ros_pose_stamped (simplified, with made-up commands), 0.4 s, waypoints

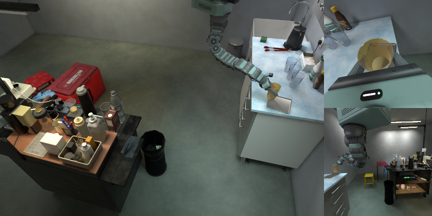R 805 -103 1039, 58 49 -64, 64 -77 0, 79. Base. Camera 1221 -1583 2230, -55 43 -72, 66 75 -5
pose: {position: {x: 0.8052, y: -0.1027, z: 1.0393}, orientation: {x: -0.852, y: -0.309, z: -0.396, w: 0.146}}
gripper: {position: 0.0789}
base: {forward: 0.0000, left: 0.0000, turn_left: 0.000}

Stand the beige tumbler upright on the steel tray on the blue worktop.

pose: {position: {x: 0.8051, y: -0.1036, z: 1.0399}, orientation: {x: -0.852, y: -0.309, z: -0.397, w: 0.146}}
gripper: {position: 0.0692}
base: {forward: 0.0242, left: 0.0276, turn_left: 0.038}
